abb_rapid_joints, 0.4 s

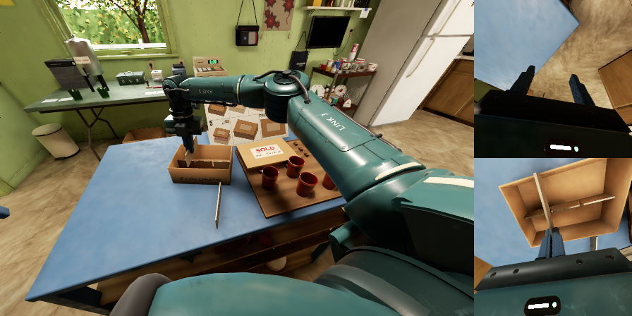R joints 100 12 -106 54 -72 85 69, 589 -94 128, -3 3 -100, -50 -87 -1, 2. L joints 103 72 -88 114 -91 90 -123, 445 328 198, 27 0 -96, -24 97 -7, 68. Torso joints 335. Base. Head -27 40. Camera 105 -38 472, 68 -35 -65, -45 -89 0
T_ROB_R: MoveAbsJ [99.9,12.4,-105.9,54.2,-71.5,85.1,69.4], vmax, fine, tool0;
T_ROB_R: g_MoveTo 1.8;
T_ROB_L: MoveAbsJ [102.8,71.7,-88.0,114.4,-90.8,89.7,-122.6], vmax, fine, tool0;
T_ROB_L: g_MoveTo 68.4;
Set_torso [335.0];
Set_base [0.0,0.0,0.0];
Set_head [-27.0,40.2];

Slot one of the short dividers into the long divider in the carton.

T_ROB_R: MoveAbsJ [100.0,12.8,-106.8,56.8,-73.4,83.2,70.9], vmax, fine, tool0;
T_ROB_R: g_MoveTo 0.0;
